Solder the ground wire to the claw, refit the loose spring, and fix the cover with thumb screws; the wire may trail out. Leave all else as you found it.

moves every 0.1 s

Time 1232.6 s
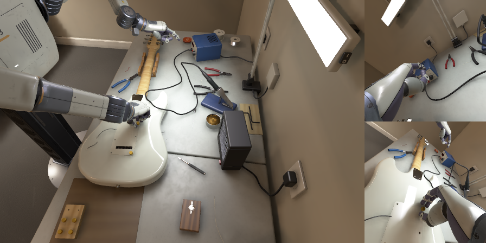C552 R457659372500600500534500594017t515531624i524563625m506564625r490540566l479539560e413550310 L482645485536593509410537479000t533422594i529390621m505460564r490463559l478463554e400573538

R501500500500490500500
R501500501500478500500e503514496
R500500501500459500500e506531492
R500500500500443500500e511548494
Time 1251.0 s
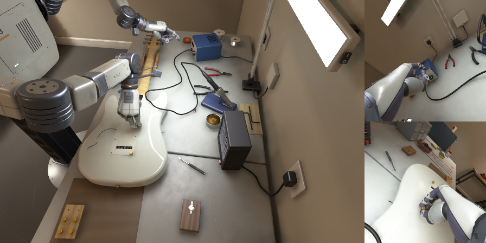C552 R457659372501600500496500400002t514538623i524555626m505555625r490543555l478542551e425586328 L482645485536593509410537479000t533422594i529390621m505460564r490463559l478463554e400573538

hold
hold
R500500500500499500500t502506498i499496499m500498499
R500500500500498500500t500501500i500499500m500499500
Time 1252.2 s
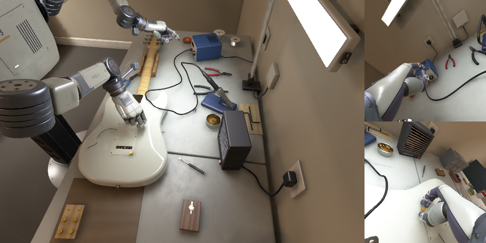C552 R457659372500600500575500434018t515530624i524564625m506563625r490541562l479540556e421576316 L482645485536593509410537479000t533422594i529390621m505460564r490463559l478463554e400573538

R499501499500438500500
R500500499501438500500r500500502l500500502e473484454
R500500499500438500500r500500502
R500500500501438500500l501500501e478473473
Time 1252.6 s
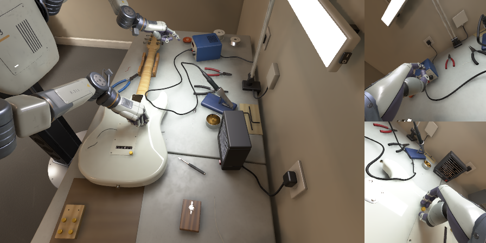C552 R457659372500600499600500507018t515530624i524563625m506563625r490541564l478540559e412571300 L482645485536593509410537479000t533422594i529390621m505460564r490463559l478463554e400573538

R500500500501440500500
R501500499501444500500r500499501
R502499499501459500500
R503498499501480499500e504476517
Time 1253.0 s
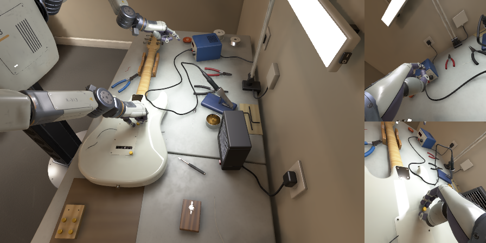C552 R456660372500600499571500571017t515531624i524563625m506563625r490540566l479539559e410556302 L482645485536593509410537479000t533422594i529390621m505460564r490463559l478463554e400573538

hold
hold
hold
hold
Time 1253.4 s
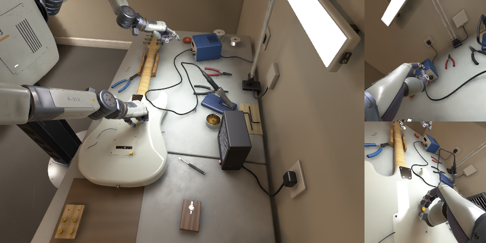C552 R457659372501600500567499574017t515531624i524563625m506563625r490540566l479539559e410554303 L482645484536593509410537479000t533422594i529390621m505460564r490463559l478463554e400573538

hold
R501500500
hold
R501500500
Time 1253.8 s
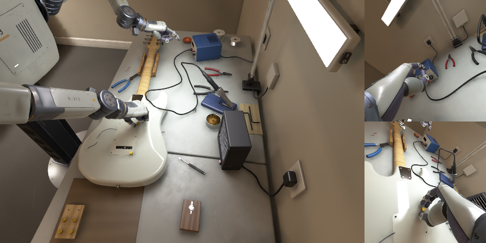C552 R457659372501600500568500574017t515531624i524563625m506563625r490540566l479539559e410554303 L482645485536593509410537479000t533422594i529390621m505460564r490463559l478463554e400573538

hold
hold
hold
R500501499500501500500t500504500i500496500m500496500
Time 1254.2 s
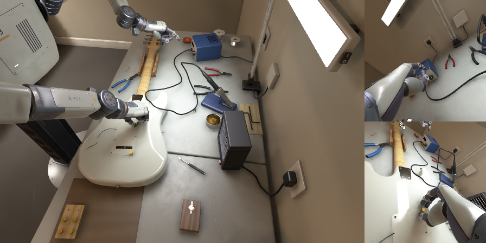C552 R457659372501600500568500574017t515531624i524563625m506563625r490540566l479539559e410554303 L482645485536593509410537479000t533422594i529390621m505460564r490463559l478463554e400573538

R499501498500502500500
Rt500504500i500495500m500495500
R500499500500502500500t500503500i500495500m500495500
R500499500500503500500t500503500i500495500m500495500
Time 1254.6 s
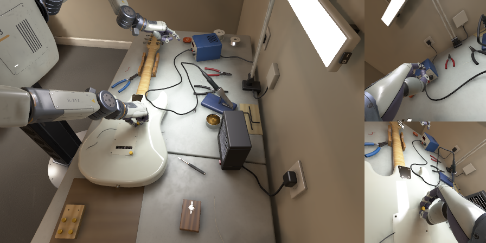C552 R457659372501600500569500572007t515535624i524558625m506557625r490540566l479539559e409556302 L482645485536593509410537479000t533422594i529390621m505460564r490463559l478463554e400573538

R500500500500506500500t500502500i499495500m500497500
R499501500500521501500t500499500i499495500m500501500e494530481
R499501501500538501500t500503499i499499499m500497499e496544481
R500501500500553500500t501509497i499498498m499495497r500500498l500500498
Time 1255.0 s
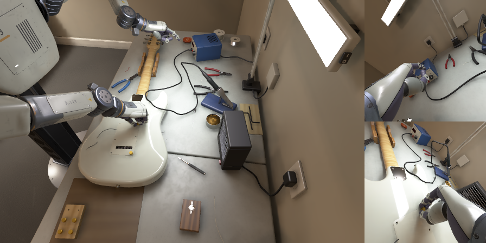C552 R457659372500600500584501554005t515535624i524554626m507557626r490540566l479539559e408564296 L482645485536593509410537479000t533422594i529390621m505460564r490463559l478463554e400573538

R500500500500559499500t501513496i499496498m499492497r500500497e513539510
R501500500500562499500i499494498m499492496r500500497l501500497
R501499500500562500500r500500497e525522536
R501500500499562500500m500492496r500500497l501500498
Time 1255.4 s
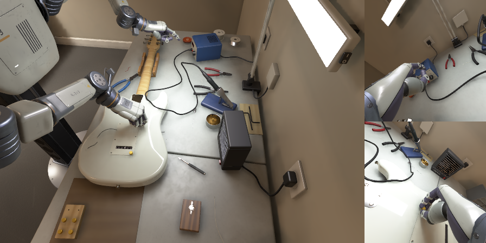C552 R457659372500600501598500480002t512537624i524552624m506556625r490540562l479539556e414578302 L482645485536593509410537479000t533422594i529390621m505460564r490463559l478463554e400573538

R501499499499562500500t505511497i499497499r500500497l500500498e524521546
R501500499499562500500r500500497l500500498e520519544
R501500499500563500500t507509498i499500500m500492497l500500498e516519542
R500500499500563501500t506508498i500502500r500501498l500501498
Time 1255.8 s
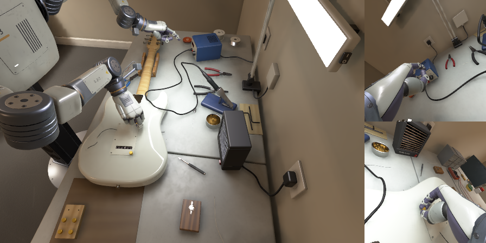C552 R458659372501600500554500416002t512537624i523550624m507557626r490540559l479540554e422585318 L482645485536593509410537479000t533422594i529390621m505460564r490463559l478463554e400573538

R499500499500561501500m499492497l500501498e509517533
R498500499500546501500r499501498e507505525
R499500499499524500500t502509497m499490496r499501499l500501499
R498500499t501510496i500500501m499489495l500501499
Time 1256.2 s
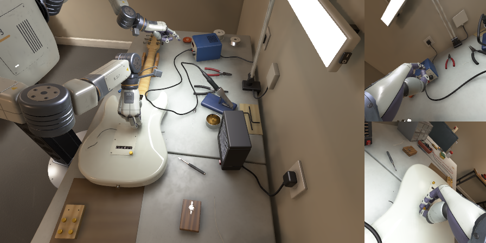C552 R458659372501600500497500400001t516538624i523550623m506558626r490541557l479541552e424589327 L482645485536593509410537479000t533422594i529390621m505460564r490463559l478463554e400573538

Rt501511496r500502499
hold
R500500500500500500500i499500500m500489495
hold
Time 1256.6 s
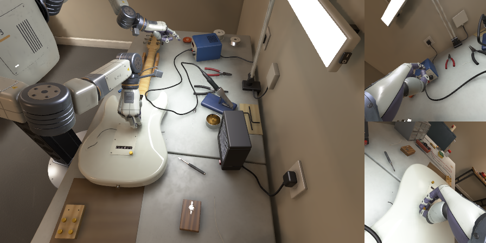C552 R458659372501600499495499400000t516538624i523550624m506557626r490543556l478541551e425589328 L482645485536593509410537479000t533422594i529390621m505460564r490463559l478463554e400573538

hold
hold
R500500500500500500500t500511497m499489495
hold
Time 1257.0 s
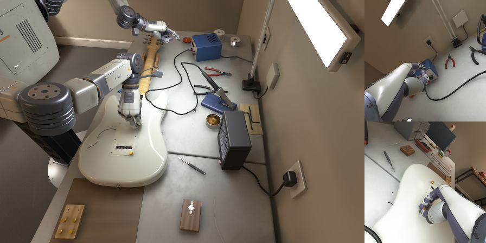C552 R458659372501600499495499400001t516538624i523550624m507557626r490543556l478541551e425589328 L482645485536593509410537479000t533422594i529390621m505460564r490463559l478463554e400573538

hold
hold
hold
hold
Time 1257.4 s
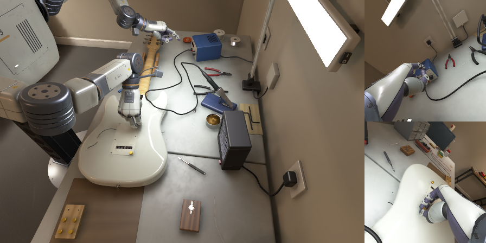C552 R458659372501600499495499400001t516538624i523550624m506557627r490543556l478541551e425589328 L482645485536593509410537479000t533422594i529390621m505460564r490463559l478463554e400573538

hold
Rt499511496i500501500m499489494
hold
Rt500505498m500495498
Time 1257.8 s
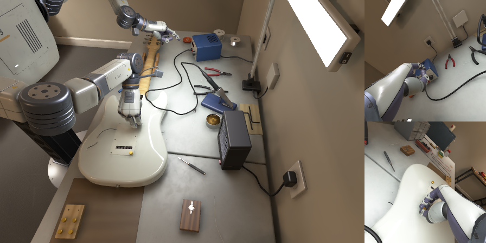C552 R458659372501600499495499400001t516538624i523551624m506557626r490543556l478541551e425589328 L482645485536593509410537479000t533422594i529390621m505460564r490463559l478463554e400573538

R498500499501499500500t501500500i500500501m501500500
Rt500497500i500502500m501502500
R498501499t500496500i500505500m500504500
R498501500t500493500i500511500m500506499r500499502l500499501
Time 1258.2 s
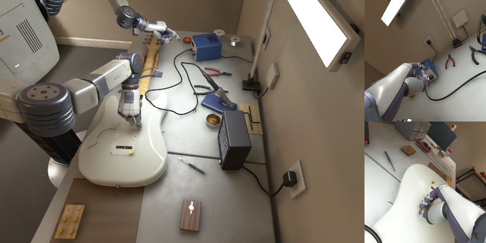C552 R458659372501600500496500400006t516535624i523552624m507560627r490543556l478541551e424589327 L482645485536593509410537479000t533422594i529390621m505460564r490463559l478463554e400573538

Rt499494500i501512501r500497504l500499503
Rt499498500i501511501m500503499r500498506l501497504
Ri500503501m500500499r500499504l501499505
Ri500499500m500499500
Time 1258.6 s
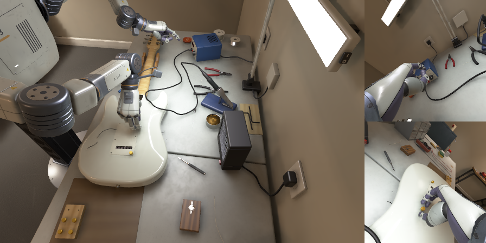C552 R457659372501600500496500400019t515531624i524565625m506564625r490540562l479539556e424589327 L482645485536593509410537479000t533422594i529390621m505460564r490463559l478463554e400573538

Rm500499500r500500502l500500503
R500492500m500499500r500500502e501491500
R500481500r500500502l500500502e502479501
R497473493500490500500r500500502e500467490
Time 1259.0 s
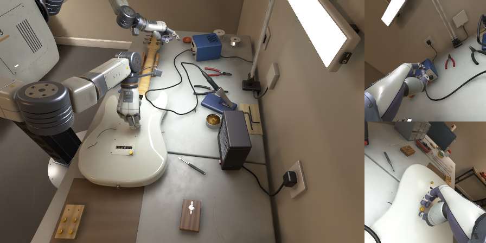C552 R457657372501600500496500400017t515531624i524563625m506563625r490540564l478539559e425586327 L482645485536593509410537479000t533422594i529390621m505460564r490463559l478463554e400573538

R492472483500476500500r500500502e493464473
R486480471499461500500e484465453
R483488464500452500500e476470444
R481497461500447500500e467477436
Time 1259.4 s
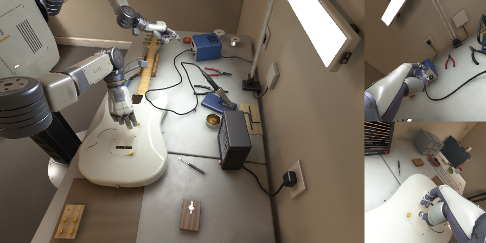C552 R453649364501600500536500407017t515531624i524563625m506563625r490540566l478539559e420573314 L482645485536593508410537479000t533422594i529390621m505460564r490463559l478463554e400573538

R481499460500445500500e456484429
R480500461499446500500e446486428
R480500461499446500500e435487430
R480500461499446500500e424487434
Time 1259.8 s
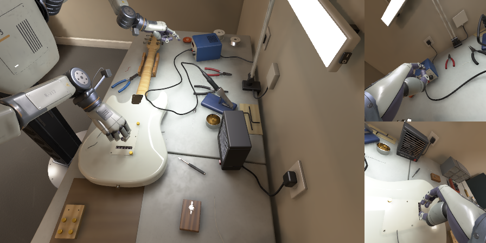C552 R446649349500600500588500453017t515531624i524563625m506563625r490540566l478539559e401567288 L482645485536593508410537479000t533422594i529390621m505460564r490463559l478463554e400573538

R481500462500446500500e417489443
R481500463500448500500e417489454
R483500466500452500500e430485470
R485500470500457500500
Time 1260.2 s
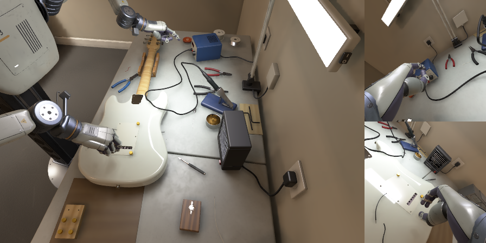C552 R438649335500600499599500517017t515531624i524563625m506563625r490540566l478539559e372563271 L482645485536593509410537479000t533422594i529390621m505460564r490463559l478463554e400573538

R490499476501465500500e469475496
R493499481501473500500e479485498
R494499484500478500500e482497496
R494500485499479500500e483508494
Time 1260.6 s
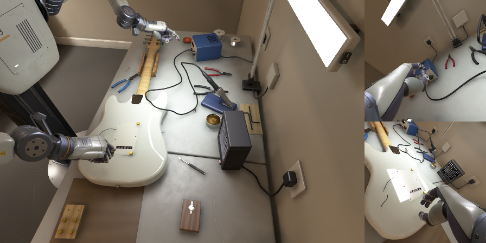C552 R435649328500600500585500553017t515531624i524563625m506563625r490540566l478539559e361557269 L482645485536593509410537479000t533422594i529390621m505460564r490463559l478463554e400573538

R493500485499479500500e480516491
R493500484500477500500e479528490
R491500482500473500500e476536489
R490500479500470500500e481536492
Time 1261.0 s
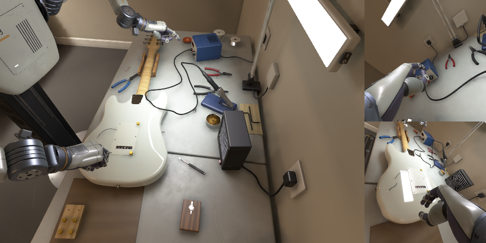C552 R432649322500600499566500575017t515531624i524563625m506563625r490540566l478539559e353566266 L482645485536593509410537479000t533422594i529390621m505460564r490463559l478463554e400573538

R488500477500467500500e487531495
R486500472500460500500e498522498
R483500466500451500500e508514500
R482500463500447500500e518506502
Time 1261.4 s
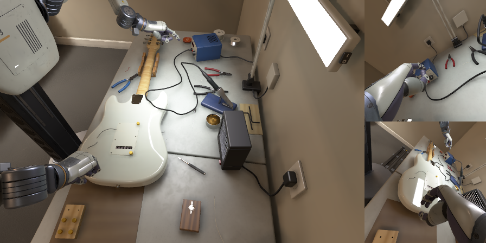C552 R426649311500600499523501597017t515531624i524563625m506563625r490540566l478539559e351575264 L482645485536593509410537479000t533422594i529390621m505460564r490463559l478463554e400573538

R482501462500445500500e522502503
R481501461500444500500e524499504
R482506461499447500500e525497505
R485520464499459501500e520502504
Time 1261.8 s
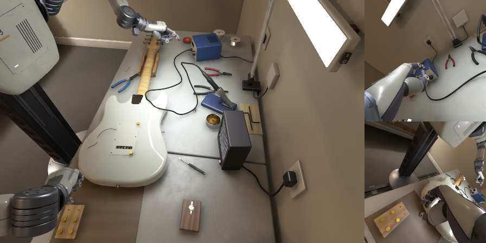C552 R419649297501600501455500589017t515531624i524563625m506563625r490540566l478539559e358575265 L482645485536593509410537479000t533422594i529390621m505460564r490463559l478463554e400573538

R489534468498471501500
R493539476498485501500
R498534485
R500520493499498500500
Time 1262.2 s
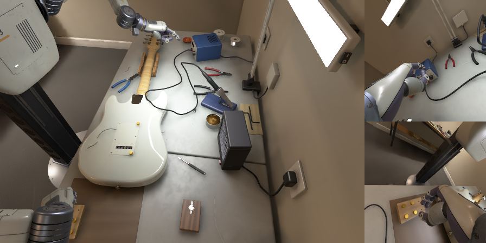C552 R416661288500600500434500575017t515531624i524563625m506563625r490540566l478539559e363579266 L482645485536593509410537479000t533422594i529390621m505460564r490463559l478463554e400573538

hold
hold
hold
hold
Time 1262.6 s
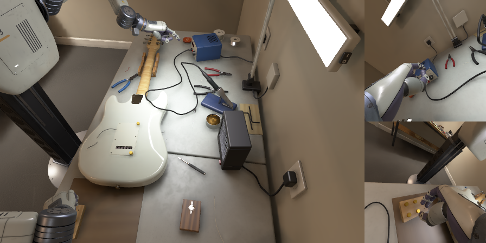C552 R416664287500600500433500574017t515531624i524563625m506563625r490540566l478539559e364580267 L482645485536593509410537479000t533422594i529390621m505460564r490463559l478463554e400573538

hold
hold
R499500499
hold
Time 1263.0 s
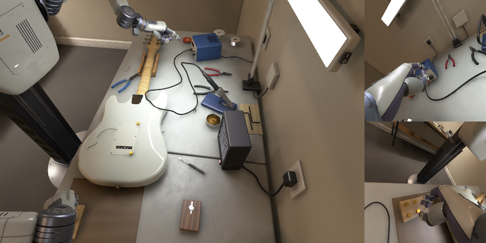C552 R416664287500600500433500574017t515531624i524563625m506563625r490540566l478539559e364580267 L482645485536593509410537479000t533422594i529390621m505460564r490463559l478463554e400573538

hold
hold
R501507500
R502514499
